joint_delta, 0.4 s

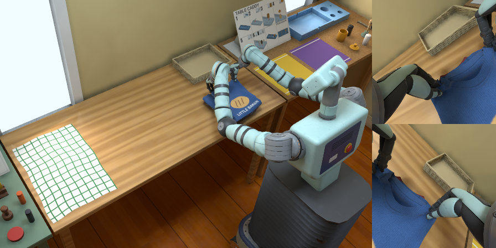R joints 73 14 -14 62 65 -115 65, 659 -80 96, -26 10 -96, 96 7 -26, 0, tips 11 33 106, 15 46 106, 2 42 106. L joints 71 14 -17 69 65 -120 83, 646 72 96, -24 -17 -96, -96 -13 26, 0, tips 12 -30 106, 16 -44 106, 3 -41 107. Torso joints 189. Base. Camera -445 1174 1491, 52 -44 -73, -60 -80 6

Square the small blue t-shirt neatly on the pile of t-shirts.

R531494498429495525472501t503522493i501486495m501493496 L525497505435504522470500t502482494i500511496m501508496 B500500500
